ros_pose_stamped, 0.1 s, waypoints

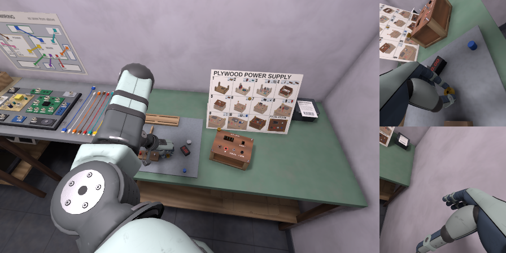R 332 -452 550, 0 0 -100, 100 0 0, 81, tips 13 -10 103, 18 89 104, 3 90 105, -11 90 102. L 332 403 33, -1 -1 -100, -92 40 0, 5, tips 13 -26 104, 13 -51 105, 5 -37 57, -9 -34 52. Base. Head 43 52. Camera 108 53 765, 45 42 -79, 69 -73 0
right_pose: {position: {x: 0.3319, y: -0.4519, z: 0.5498}, orientation: {x: -0.707, y: -0.707, z: 0.000, w: 0.001}}
right_gripper: {position: 0.0806}
right_thumb: {thumb_x: 0.0125, thumb_y: -0.0103, thumb_z: 0.1033}
right_index: {index_x: 0.0178, index_y: 0.0890, index_z: 0.1043}
right_middle: {middle_x: 0.0033, middle_y: 0.0896, middle_z: 0.1053}
right_ring: {ring_x: -0.0105, ring_y: 0.0899, ring_z: 0.1022}
left_pose: {position: {x: 0.3320, y: 0.4027, z: 0.0332}, orientation: {x: 0.548, y: -0.836, z: 0.001, w: 0.005}}
left_gripper: {position: 0.0052}
left_thumb: {thumb_x: 0.0128, thumb_y: -0.0261, thumb_z: 0.1041}
left_index: {index_x: 0.0130, index_y: -0.0506, index_z: 0.1053}
left_middle: {middle_x: 0.0049, middle_y: -0.0372, middle_z: 0.0575}
left_ring: {ring_x: -0.0085, ring_y: -0.0339, ring_z: 0.0517}
base: {forward: 0.0000, left: 0.0000, turn_left: 0.000}
head: {pan: 0.757, tilt: 0.906}

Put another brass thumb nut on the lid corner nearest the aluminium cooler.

right_pose: {position: {x: 0.3316, y: -0.4528, z: 0.5496}, orientation: {x: -0.707, y: -0.707, z: 0.000, w: 0.001}}
left_pose: {position: {x: 0.3386, y: 0.3955, z: 0.1042}, orientation: {x: 0.542, y: -0.841, z: 0.002, w: 0.003}}
left_gripper: {position: 0.0000}
left_thumb: {thumb_x: 0.0135, thumb_y: -0.0360, thumb_z: 0.1011}
left_index: {index_x: 0.0147, index_y: -0.0408, index_z: 0.1023}
left_middle: {middle_x: 0.0049, middle_y: -0.0372, middle_z: 0.0548}
left_ring: {ring_x: -0.0085, ring_y: -0.0344, ring_z: 0.0493}
base: {forward: -0.0001, left: 0.0003, turn_left: 0.000}
head: {pan: 0.747, tilt: 0.907}
